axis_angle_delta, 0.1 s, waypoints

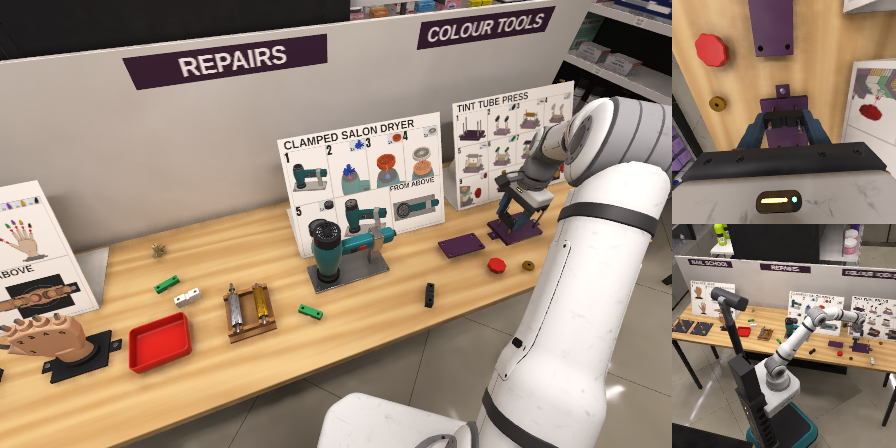R 673 -130 62, -1 0 -100, 82 57 0, 53. Base. Camera 1 170 669, 65 17 -74, 25 -97 0

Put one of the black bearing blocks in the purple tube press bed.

position: 0.0 0.0 -3.0; rotation: -0.03 -0.11 0.99 0.7; gripper: 4.2
base: 0.0 0.0 0.0
